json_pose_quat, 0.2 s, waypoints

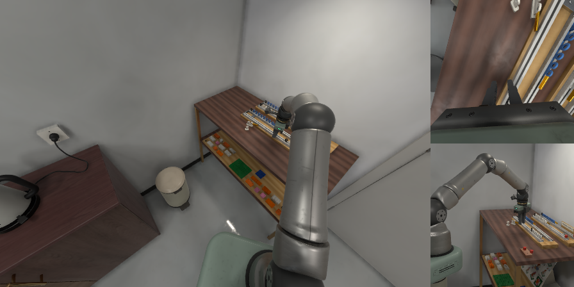R 717 3 897, 10 4 -99, 99 -13 9, 22. Base. Camera 7 171 1544, 63 18 -75, 27 -96 0
{"arm": {"position": [0.717, 0.003, 0.897], "rotation": [0.018, 0.749, 0.660, 0.049], "gripper": 0.022}, "base": [0.000, 0.000, 0.000]}

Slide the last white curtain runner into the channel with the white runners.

{"arm": {"position": [0.739, 0.052, 0.893], "rotation": [0.027, 0.710, 0.702, 0.054]}}
